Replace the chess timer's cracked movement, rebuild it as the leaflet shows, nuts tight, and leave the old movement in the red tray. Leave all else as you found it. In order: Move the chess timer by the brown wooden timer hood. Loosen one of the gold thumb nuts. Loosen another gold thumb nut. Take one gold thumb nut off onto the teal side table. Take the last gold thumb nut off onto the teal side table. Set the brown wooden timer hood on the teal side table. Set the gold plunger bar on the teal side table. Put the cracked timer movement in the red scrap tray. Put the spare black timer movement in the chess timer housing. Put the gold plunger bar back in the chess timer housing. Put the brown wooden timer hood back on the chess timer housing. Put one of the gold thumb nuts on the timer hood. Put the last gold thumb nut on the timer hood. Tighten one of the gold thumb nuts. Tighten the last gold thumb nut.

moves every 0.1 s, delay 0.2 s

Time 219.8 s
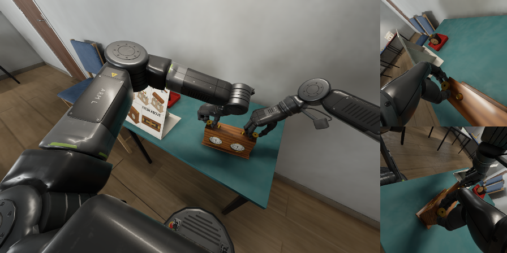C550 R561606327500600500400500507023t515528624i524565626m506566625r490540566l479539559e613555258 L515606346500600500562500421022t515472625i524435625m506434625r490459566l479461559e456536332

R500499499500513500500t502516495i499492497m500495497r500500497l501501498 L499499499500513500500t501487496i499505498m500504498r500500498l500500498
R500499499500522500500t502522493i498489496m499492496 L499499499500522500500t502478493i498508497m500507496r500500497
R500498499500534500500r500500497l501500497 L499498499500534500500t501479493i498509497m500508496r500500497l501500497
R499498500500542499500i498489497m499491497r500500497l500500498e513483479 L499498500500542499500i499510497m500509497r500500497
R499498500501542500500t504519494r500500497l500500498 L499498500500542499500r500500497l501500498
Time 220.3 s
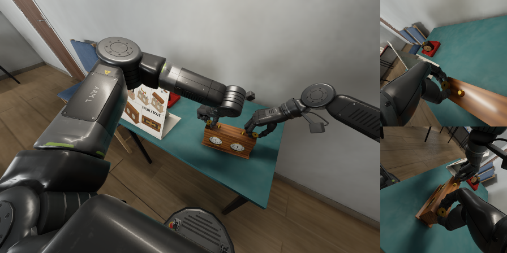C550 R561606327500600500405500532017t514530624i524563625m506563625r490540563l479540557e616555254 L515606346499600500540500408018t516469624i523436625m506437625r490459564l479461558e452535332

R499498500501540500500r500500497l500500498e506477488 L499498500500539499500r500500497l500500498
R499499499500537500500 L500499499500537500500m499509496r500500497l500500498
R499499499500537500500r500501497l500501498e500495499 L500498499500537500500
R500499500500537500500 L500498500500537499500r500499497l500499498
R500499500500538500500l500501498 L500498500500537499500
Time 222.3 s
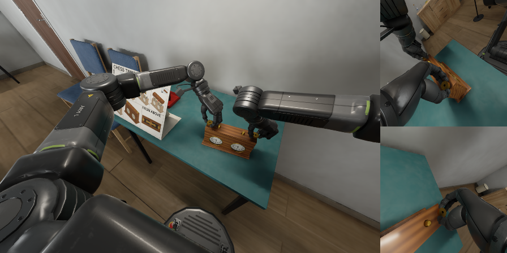C550 R561606327500600500599500511017t514530624i524562625m505563625r490543556l478542551e594539275 L515606346500600499425501566017t515469624i524437625m506437625r490457556l478458551e430555331

hold
L500498498
hold
Lt499481494
R501498498
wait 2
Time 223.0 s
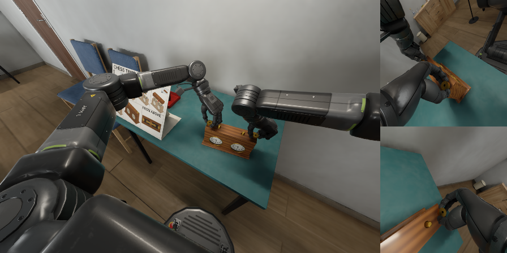C550 R561607327500600500600500509017t514530624i524562625m505562625r490543556l478542551e593539276 L515607346500600499427500568017t515469624i524437625m506437625r490457556l478458551e431556332

Rt504516495i498491497m501494497e498493500 L500498498501499500500t500484495i498507498m500507497
R500498499500499500500t501506499i499496499m500498499 Lt500494498i499503499m500503499
R500498499500497500500t499500500i500501500m500501500e498490499 L500498498500498500500t500501500i500499500m500499500
R500498498500495500500t500499500i500501500m499501500e499489498 L501498499500495500500t500501500m500499500
R500498498500488500500t500499500i500502500m500501500 L500498499500487500500t500501500i500498500m500498500
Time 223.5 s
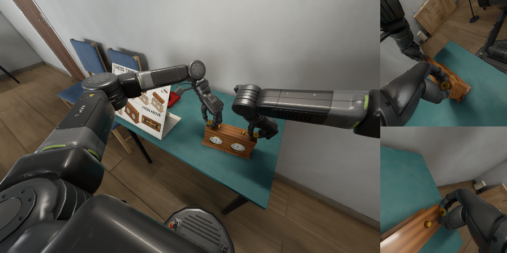C550 R561606327500600499599500510019t514529624i524563626m506563625r490543556l478541551e593536276 L515606346500600500426500567019t514470624i524437625m505436625r490457556l478458551e431555332

R501498499500478500500t500498500i500502500m500502500 L500499499500478500500t500501500i500497500m500498500
R501499499500466501500t500495500i500505500m500505500r500499501l500500501 L500498499500466500500t500504500i500495500m500496500r500500501l500500501
R501499499500458501500m500505500r500498504 L500499499500458500500m500496500r500500503l501502503e472487492
R501499498500457500500t501498500r500499503l501498505 L501498499500457500500t501503500r500501503l501503504e475478492
R500498498501461500500m501501500r500499506l501499503 L501498498500461499500m501499500r500502506l500501504
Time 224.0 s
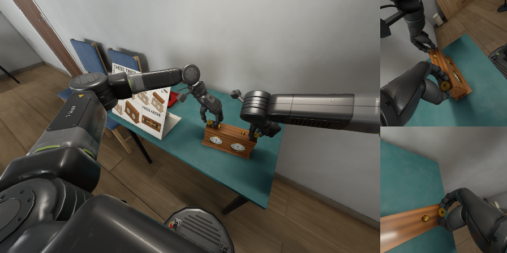C550 R561606327500600499588500548028t514525624i524568626m505568625r490542556l478542552e597532271 L515606346500600500406500533027t514474624i524432625m506432625r490457557l478458552e424554330

R500500499501463500500l501497504 L501499498500463500500l500500503
R501499499500463500500r500500502l501498503 L500499498500463500500r500500504l500500503e496494498
R501499499500464501500r500500502 L501499499500463500500r500500502
R501499499500463501500r500500502 L500499499500462500500r500500502l500500502
R500499499500461501500l500501501 L501498499501461500500
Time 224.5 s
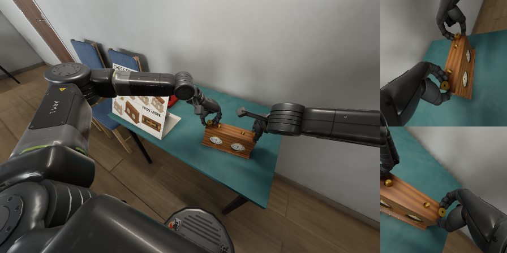C550 R561606327501600499535500594031t515524624i524570626m506570625r490541563l479538557e610532259 L515606346500600500407500464031t515476624i524431625m506430625r490459564l478460557e416546328

R500499499500460501500r500500502e512499480 L501498499501459500500r500500502l501500501
R501499499500462501500l500501501 L500499500500461500500
R501499500500466500500r500499501 L500499500500465500500
R500498500501468501500l500500501 L500499499500467500500
R499498500501468501500e506523498 L500499499500467500500
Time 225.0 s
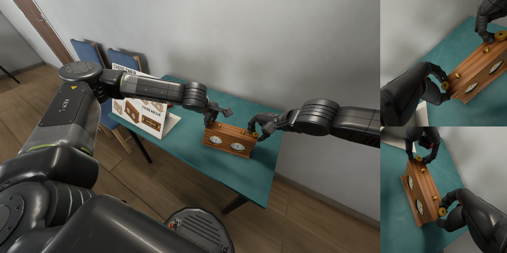C550 R561606327501600499467501594031t515524624i524570626m506570625r490541566l479539559e618533248 L515606346500600500451500413031t515476624i524431625m507430625r490459566l479460559e423546330

R500499499501467500500e507537499 L499500499500467501500
R500500499500465500500e502545506 L500500499500466501500
R500500499500461500500e495542513 L500500499500462501500
R500499499500455500500 L500500499499455501500e542492501
R499499499500457500500 L499499499499457500500e540481498
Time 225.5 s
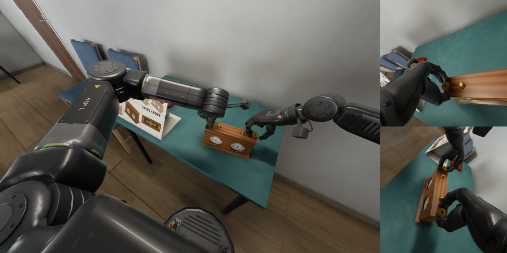C550 R561606328500600500420500559031t515524624i524570626m506570625r490540566l478539560e620547248 L515606346501600500510500401031t515476624i524431625m507430625r490459566l479460559e438547333

R499499499500465500500 L499498499500466501500e531477496
R498498499501479500500 L499497499500480501500e520483496
L499499499500492500500
R499499499
L499499499500500500500
